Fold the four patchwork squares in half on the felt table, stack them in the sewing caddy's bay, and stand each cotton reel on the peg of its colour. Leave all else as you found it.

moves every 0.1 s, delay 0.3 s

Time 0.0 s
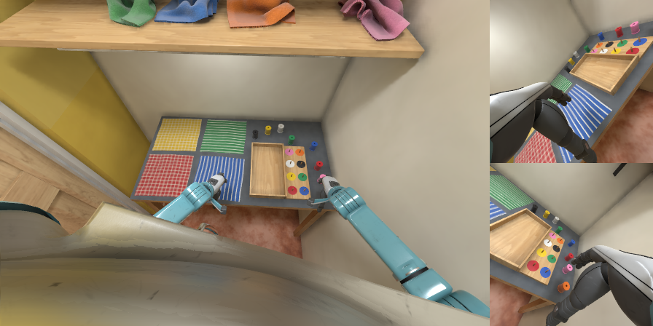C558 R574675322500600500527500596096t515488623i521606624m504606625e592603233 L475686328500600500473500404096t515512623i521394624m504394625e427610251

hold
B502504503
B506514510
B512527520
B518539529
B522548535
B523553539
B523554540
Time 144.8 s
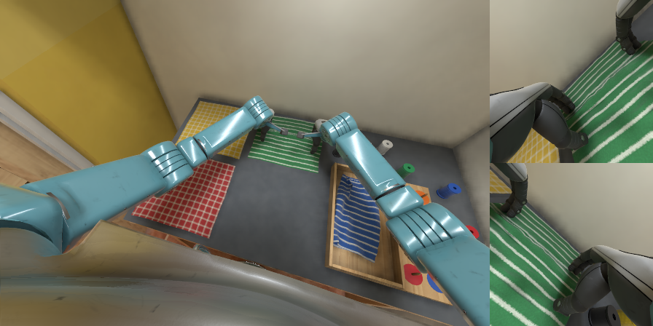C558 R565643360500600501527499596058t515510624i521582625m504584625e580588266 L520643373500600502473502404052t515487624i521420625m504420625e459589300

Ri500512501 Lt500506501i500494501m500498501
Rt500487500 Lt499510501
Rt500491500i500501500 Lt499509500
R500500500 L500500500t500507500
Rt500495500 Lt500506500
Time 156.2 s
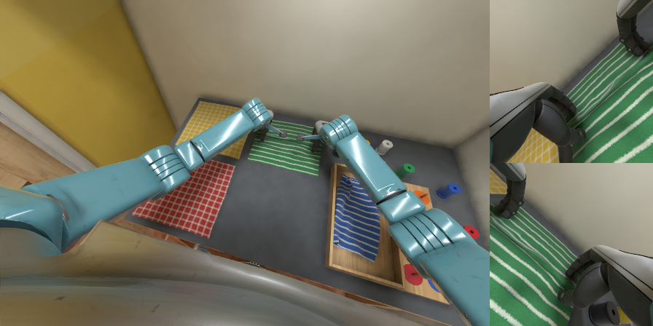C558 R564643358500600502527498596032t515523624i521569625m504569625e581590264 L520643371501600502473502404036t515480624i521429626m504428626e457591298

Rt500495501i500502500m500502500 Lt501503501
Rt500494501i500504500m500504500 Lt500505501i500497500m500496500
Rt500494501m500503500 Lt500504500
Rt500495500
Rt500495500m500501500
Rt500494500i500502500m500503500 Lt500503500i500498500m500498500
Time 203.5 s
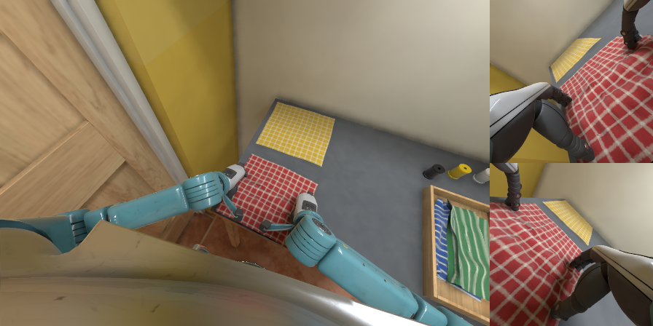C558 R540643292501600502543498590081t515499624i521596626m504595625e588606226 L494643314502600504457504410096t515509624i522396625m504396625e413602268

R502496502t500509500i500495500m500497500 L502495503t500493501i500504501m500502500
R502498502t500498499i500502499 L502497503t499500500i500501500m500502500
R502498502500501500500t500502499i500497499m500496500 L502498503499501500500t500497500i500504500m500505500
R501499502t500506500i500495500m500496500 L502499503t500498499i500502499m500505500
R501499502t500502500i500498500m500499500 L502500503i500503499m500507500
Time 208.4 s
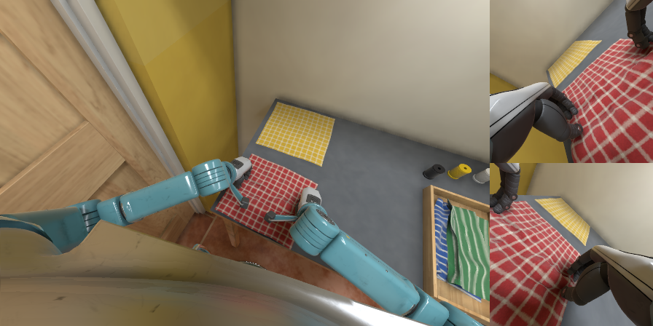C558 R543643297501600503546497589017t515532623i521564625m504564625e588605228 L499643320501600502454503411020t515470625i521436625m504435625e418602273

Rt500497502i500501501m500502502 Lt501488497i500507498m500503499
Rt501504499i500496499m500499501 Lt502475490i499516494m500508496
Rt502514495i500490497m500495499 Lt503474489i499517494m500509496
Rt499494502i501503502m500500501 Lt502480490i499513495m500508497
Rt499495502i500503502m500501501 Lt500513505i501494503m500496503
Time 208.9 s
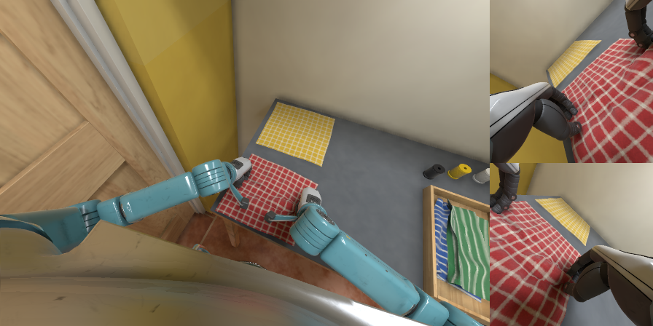C558 R543644297501600502546497589007t515539623i521560624m504562624e588605228 L499644320501600502454503411012t516465623i521438625m504437625e418603273

Rt500503499i500498499m500499500 Lt500510504i500496502m500495503
Rt501515495i499490496m500495498 Lt501505502i500500501m500497502
Rt503523490i499485494m501492497 Lt500505502i500502501m500502501
Rt503520490i499487494m501493497 Lt500499500i500502499m500501500
Rt503519491i499486494 Lt501488496i500508497m500504499
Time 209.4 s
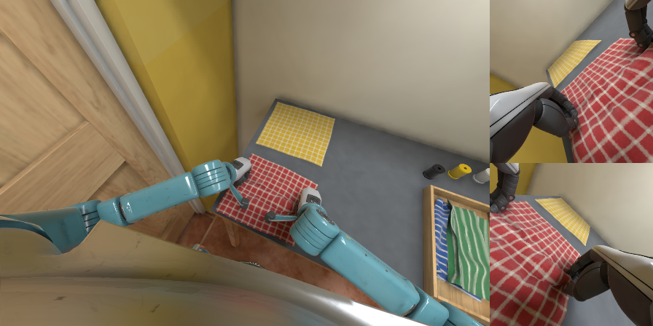C558 R543644297501600502546497589005t515539623i521559625m504559625e588605228 L499644320501600502454503411002t515458622i521441625m504441624e418603273

Rt504522489i499484493m500494497 Lt500499501i500504500m500503500
Rt504526486i499481491m500492496 Li500500502m500503501
Rt505527485i499480491 Lt500503502i500501501m500503501
Rm500491496 Lt500498501i500504500m500504500
Ri498480491 Li500505500m500505500
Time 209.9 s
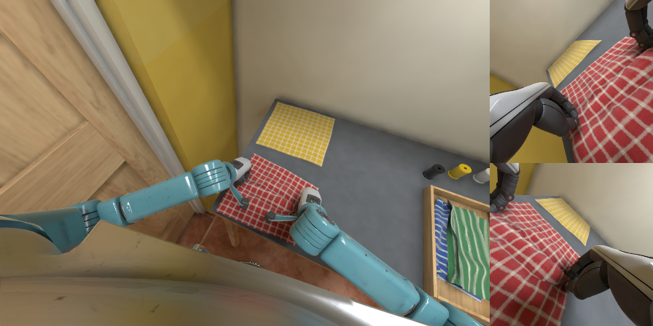C558 R543644297501600502546497589000t515545622i520557624m505555623e588605228 L499644320501600502454503411000t516456622i521445624m504444624e418603273

Rm500490496 Lt500496500i500505500m500505500
Rt505525486 Lt500495500i500506498m500505500
Rt507525486i499482491 Lt500494499i500505498m500501499
Ri501481491 Lt502482493i499514495m500505497
Lt504468484i497521490m501510494
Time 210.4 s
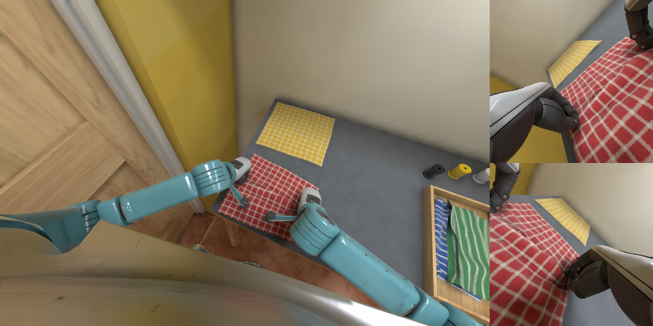C558 R543644297501600502546497589000t512548620i521554623m503556624e588605228 L499643320502600503454503411000t515458625i521447626m504449625e418603273

Lt505461478i496526486m501513493
R500498500m502488494 L500499500t505466482i495523488m501510494
R500494500 L500493500500500501500t504481491i497512494m500503497
R499491501 L500489500t502499499i499499500m500497500
R499490501499500499500 L501490500499500500500t502511501i500490501m500490501
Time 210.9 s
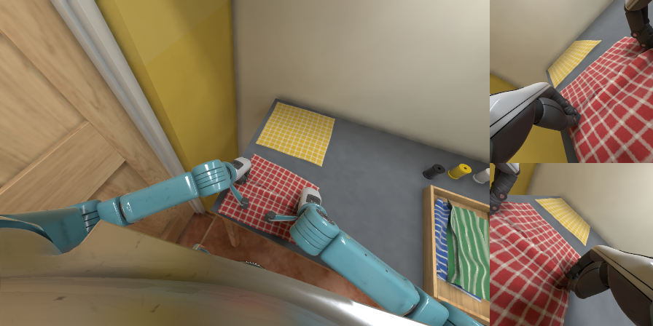C558 R543643297501600503546497589000t511548621i520554624m503557625e588605228 L499644320501600502454503411000t514455624i523451625m505452624e418603273

R499490500 L501493499t501507500i501496500m499494501
R499490500499500499500 L500495500t500511500i501491500m499490501
R499490500499500498500 L500496500t500504500i501497500m500497501
R498490501499500498500 L500496500t500508500i500493500m500493500
R498491501499500498500 L501497500t500504500i500497500m500497500
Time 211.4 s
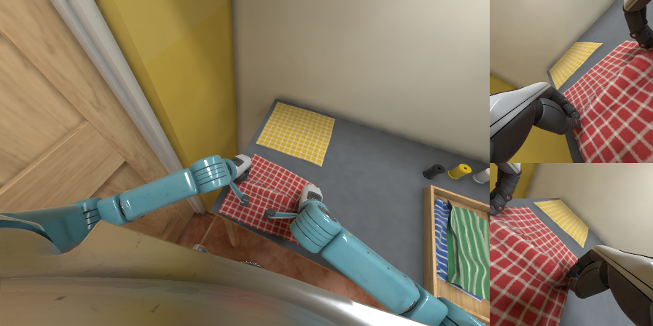C558 R543639297502600502546498589000t512548621i520554624m504557625e588605229 L499640320501600502454502411001t515460624i521444626m504445625e418602274

R499491501499500498500 L501498500t501508500i499493499m500492499
R499491501499500498500e498498510 L501498500t501503500i500498499m500497500
R498491501499500498500 L500498500t501507500i500493500m500493500
R498491501499500498500 L500498500t500503500i500497500m500497500
R498491501499500498500 Lt500507500i500493500m500493500
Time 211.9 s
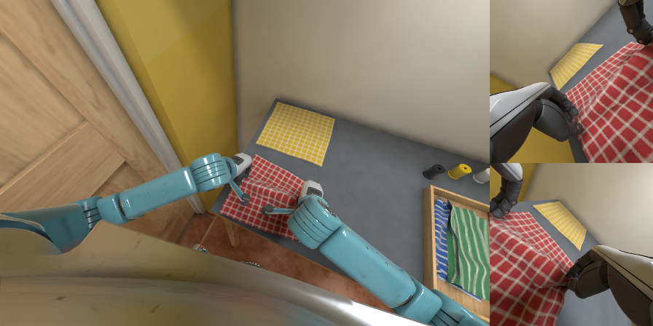C558 R542634297505600500546498589000t512548621i520554624m504557625e586605233 L499638320501600502454502411017t515469624i521437626m504437625e418602275

R498491501499500498500 Lt500503500i500497500m500497500
R498491501499500498500 Lt500507500i500493500m500493500
R498493501
hold
hold
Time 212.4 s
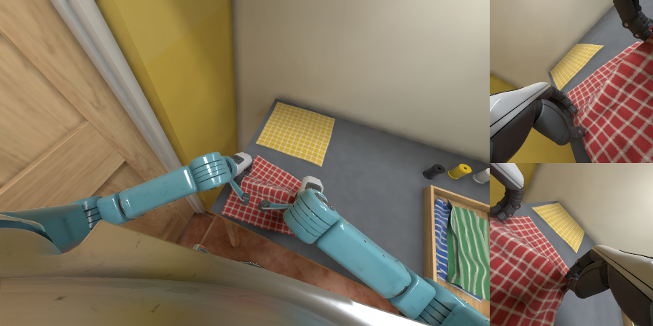C558 R541630297509600498546498589000t512548621i520554624m504557625e584605237 L499637320501600502454502411033t515477624i521430625m504429625e418602275

hold
L503502499
L506504498
L508507498
L507509498
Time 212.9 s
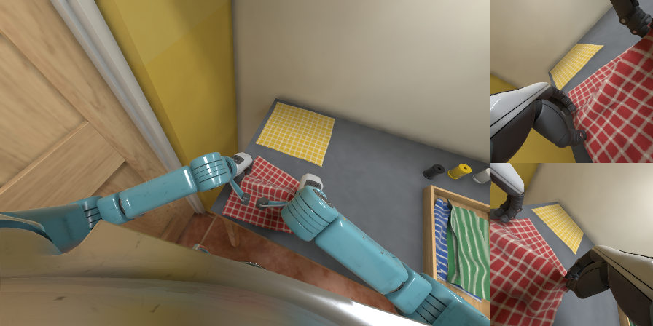C558 R541628298510600498546498589000t512548621i520554624m504557625e583604239 L499637320501600502454502411042t515482624i521425625m504424625e418602275

L505510498
L504508499
L502507500
L501506500
hold
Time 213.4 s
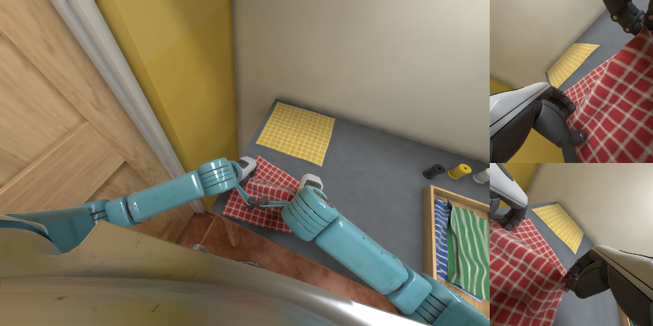C558 R541628298510600498546498589000t512548621i520554624m504557625e583604239 L503641319501600501454502411042t515482624i521425625m504424625e421604274

L500501500
L500501500
hold
hold
hold
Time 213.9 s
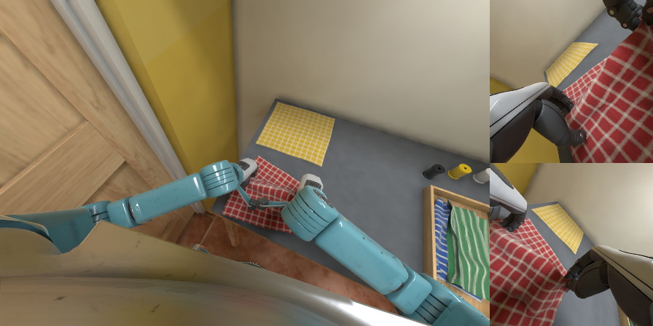C558 R541628298510600498546498589000t512548621i520554624m504557625e583604239 L503643319501600501454502411042t515482624i521425625m504424625e422604273

Lt500497500i500502500m500501500
Lt501487498i500508499m500504499
Lt502477495i499514497m501508498
Lt502477494i499515497m501509498
Lt501481494i499513496m500509498
Lt500493499i500506499m500505500
Lt499501502i500501501
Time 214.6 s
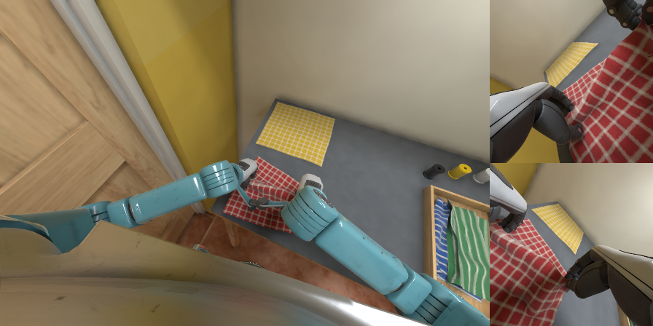C558 R541628298510600498546498589000t512548621i520554624m504557625e583604239 L503643319501600501454502411019t516466622i521435624m504430624e422604273

Lt499506503i501499502
Lm500501501
Lt499514504i501493502m500498502
Lt499509503i500495501
Lt499507503m500500501
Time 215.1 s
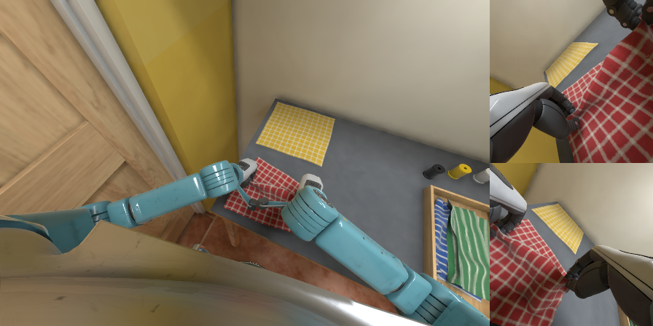C558 R541628298510600498546498589000t512548621i520554624m504557625e583604239 L503643319501600501454502411006t516459621i521441623m504436624e422604273

Lt500500501i500502501m500504500
Lt501493498i500503499m500503499
Lt502482494i500510497m500506498
Lt502476491i499514495m500507497
hold
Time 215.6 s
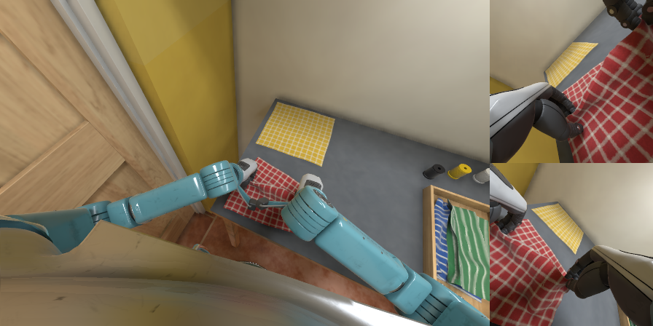C558 R541628298510600498546498589000t512548621i520554624m504557625e583604239 L503643319501600501454502411017t515469625i521437625m504437625e422604273

Lt499512504i500493503m500500502
Lt500499500i500502500m500500501
Lt502486494i500511496m500505498
Lt504472486i499520491m500510495
hold
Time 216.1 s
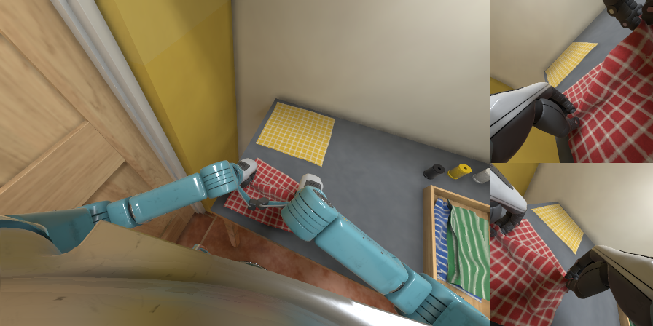C558 R541628298510600498546498589000t512548621i520554624m504557625e583604239 L503643319501600502454502411000t516456621i521442624m504443623e422604273

Lt503475487i499518492m500507497
Lt504475486i500519491m501507497
Lt504474486i500520491
Lm501507497
hold
Li503521491
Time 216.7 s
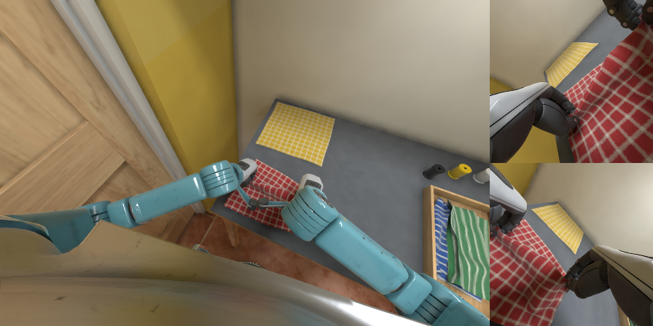C558 R541628298510600498546498589000t512548621i520554624m504557625e583604239 L503643319501600501454502411000t516455621i520443624m504447622e422604273

hold
hold
Lt502474485i502522490m500506497
L500500500
R501499500 L500498500
L499495501
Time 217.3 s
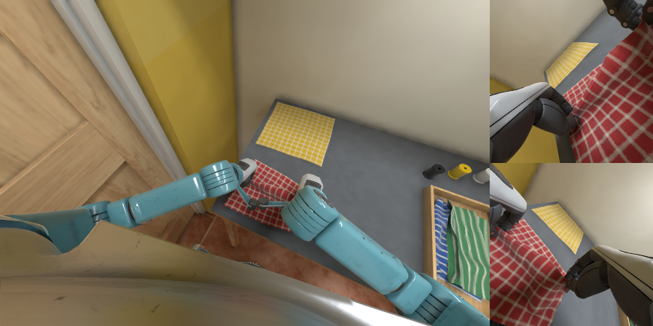C558 R541628298510600498546498589000t512548621i520554624m504557625e583604239 L503643319501600501454502411000t518454621i518443624m504449622e422604273

R502497502 L499490503t500473485i498523490m501502500e498497507
R504496503501500501500 L499486505501500500500
R505495504 L500482506t500473485
R506494504501500501500 L501478507t501472484i500524489m500502499
R507492506502500501500 L502476507501500499500
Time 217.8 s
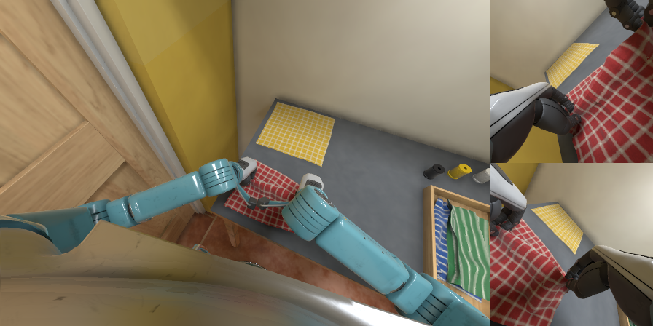C558 R541627298510600498546498589000t512548621i520554624m504557625e583604239 L503641319501600501454502411000t520454621i521443625m504454620e422603275

R508491508502500501500 L503476507502499499500m500503499
R508490510502499500500 L505476507503499500500t500471484
R509490511503498500500 L506476508503498500500
R510490511503498499500 L507477509503498500500
R511490512503498499500 L508479509503498500500
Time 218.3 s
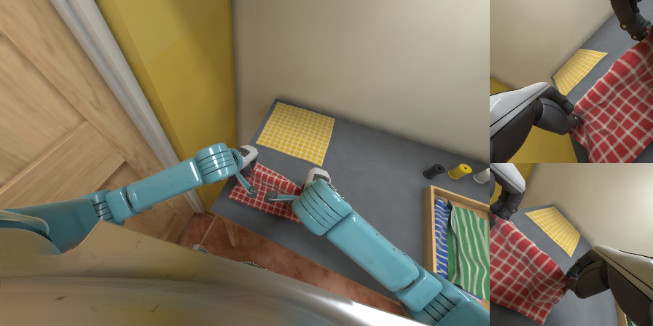C558 R545624301508600500546496589000t512548621i520554624m504557625e586603239 L503630323502600504454504411000t520455622i521444625m505454621e423602279

R511490513504498499500 L508482510504498500500t500471483
R511491514504498499500 L509485511504498500500
R511491515503499498500e510492506 L510488512504498500500
R512491516503499498500t508526485e510491507 L511490514504499499500
R513492517504499498500 L512491515504499499500
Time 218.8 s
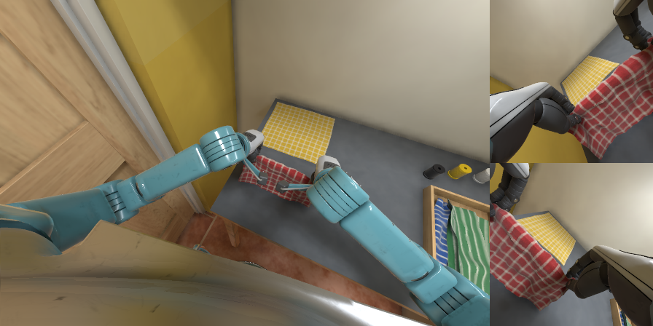C558 R550618307509599506543491590000t511548621i520554624m504557625e590601241 L507619328502600510457509410000t520454622i521443625m505454621e430601284

R514492517504499499500 L512492516504499499500
R513493516504499499500 L512494515504499499500e510496509
R511495514503499499500 L510496513504499498500e507496508
R507497511502499499500 L507498510
R504498507502499499500 L504499506
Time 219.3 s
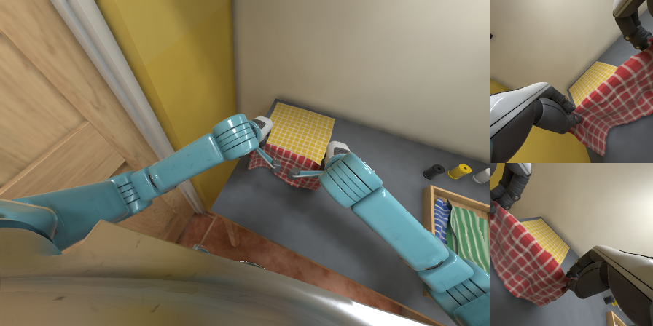C558 R556614316511599512541484590000t511548621i520554624m504557625e594597244 L513614335502599516459516410000t520454622i521443625m505454621e437599289

R502499503 L502500503501500500500
hold
hold
hold
hold
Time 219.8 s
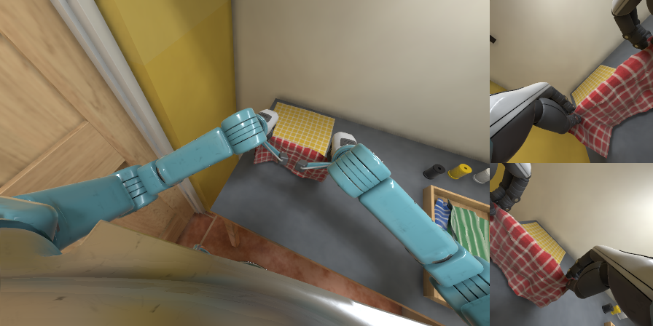C558 R560612321513598516539480590000t511548621i520554624m504557625e596595245 L516612340503598520460520410000t520454622i521443625m505454621e439598291

hold
hold
hold
hold
hold
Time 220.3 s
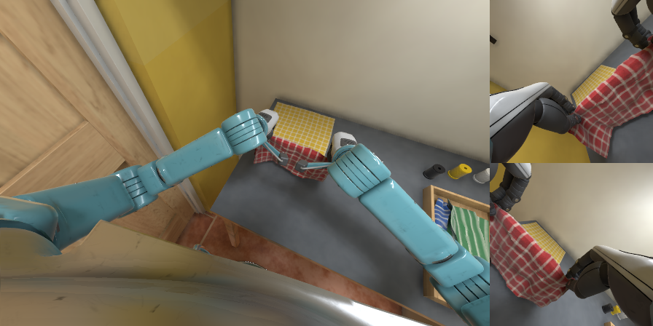C558 R560612321513598516539480590000t511548621i520554624m504557625e596595245 L516612340503598520460520410000t520454622i521443625m505454621e439598291

hold
R500501499 L500501499
R500503499501500499500 L500503498501499499500
R500507497503500499500 L499506496503498499500
R499510495504499498500 L498509493505498499500
R498512492505498498500 L497512490506499499500
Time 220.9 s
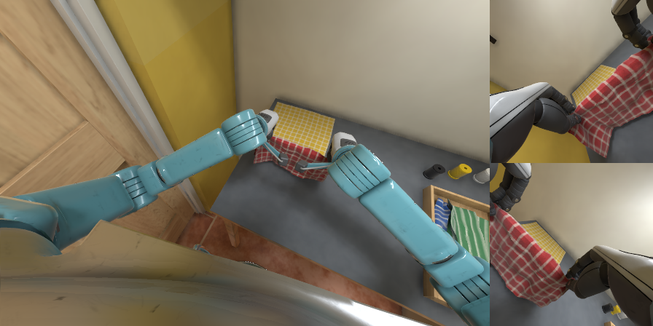C558 R560612321513598517539480590000t511548621i520554624m504557625e596595245 L516613340503598521460520410000t520454622i521443625m505454621e439598291

R497512491505498498500 L496513488505499499500
R496513488505499498500 L495513487505498499500
R496513487504499498500 L495512485504498499500
R495512485503499499500 L495512483503499499500
R495511484502499499500 L494512483503499499500
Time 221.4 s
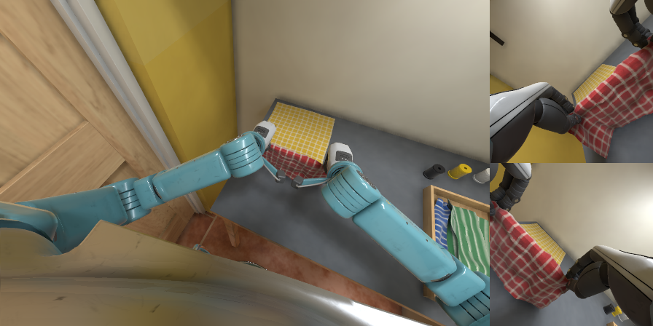C558 R559618318515596524536472589000t511547621i520554624m504557625e597597239 L515618336504596529463528411000t520454622i521443625m505454621e436601286

R495511484502499499500e503502487 L494512483
R495511484502500499500e502501488 L494511484502500499500
R494512485502500500500 L494512485502500499500
R494513485502500500500 L494513485
R494513485 L494513485501500499500
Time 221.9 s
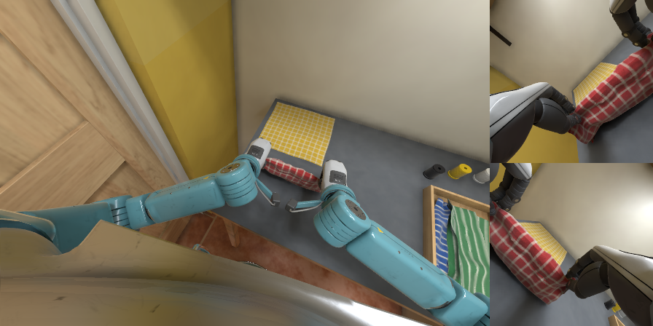C558 R556624310517594529534466588000t511547621i520554624m504557625e598599231 L512624327505594534466534412000t520454622i521443625m505454621e431605277

R494513485501500499500 L494513485
R494513485501500499500 L494513485501500500500e490501490
R494513485 L494513485501500500500e491501491
R495513485 L494513485e491501490
R494513485 L494513485
